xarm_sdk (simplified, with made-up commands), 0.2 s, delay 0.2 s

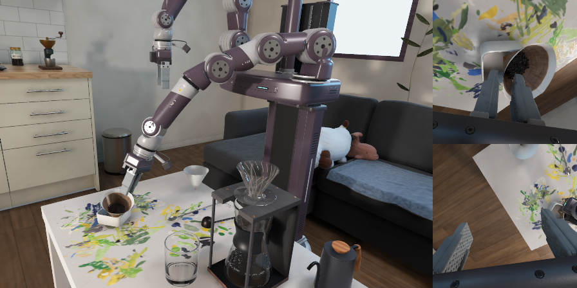R 368 -239 969, 0 0 -100, 34 94 0, 94. L 591 -75 655, 41 -8 -91, 77 55 31, 20. Camera 916 753 1108, -61 -73 -31, -78 63 5
right.set_servo_cartesian([368.4, -238.7, 968.9, 179.8, -0.1, 160.2])
right.set_gripper_position(850)
left.set_servo_cartesian([590.7, -74.9, 654.8, 161.4, 16.9, 120.0])
left.set_gripper_position(183)

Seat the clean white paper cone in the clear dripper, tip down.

right.set_servo_cartesian([368.5, -238.6, 968.9, 179.8, -0.1, 160.2])
left.set_servo_cartesian([581.4, -73.6, 679.0, 162.5, 16.7, 120.3])
